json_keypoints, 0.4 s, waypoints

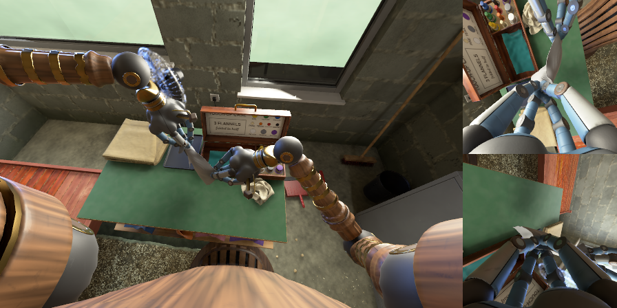R 396 80 1098, -1 78 -63, 70 45 55, 0, tips 0 -9 180, 10 0 181, -2 11 184, -11 2 184. L 478 197 1179, 0 -25 -97, -90 -41 11, 0, tips 0 11 181, 9 1 182, -2 -8 183, -14 -2 180. Camera 103 4 1707, 53 4 -85, 7 -100 0
{"right": {"points": [397.4, -13.3, 1172.8, 388.9, 75.6, 1092.0, 403.3, 84.9, 1103.4], "thumb": [0.0, -8.7, 179.8], "index": [9.8, -0.2, 180.6], "middle": [-1.7, 11.4, 184.3], "ring": [-11.4, 1.9, 183.9]}, "left": {"points": [478.6, 226.8, 1295.6, 469.4, 192.6, 1180.5, 487.5, 200.9, 1178.4], "thumb": [0.0, 10.9, 181.0], "index": [9.4, 0.6, 182.2], "middle": [-1.7, -7.7, 182.7], "ring": [-14.1, -1.8, 179.5]}}

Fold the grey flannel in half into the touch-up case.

{"right": {"points": [409.2, -23.0, 1212.1, 401.0, 55.8, 1121.4, 415.0, 66.1, 1131.3], "thumb": [0.0, 18.7, 160.9], "index": [-28.6, 0.4, 150.5], "middle": [0.1, -35.1, 151.5], "ring": [34.0, -0.4, 151.1]}, "left": {"points": [477.4, 233.6, 1283.0, 468.0, 200.7, 1167.6, 487.0, 206.7, 1166.0], "thumb": [0.0, -5.5, 171.7], "index": [-13.6, 0.0, 168.2], "middle": [0.2, 16.6, 169.6], "ring": [5.3, 0.2, 168.1]}}
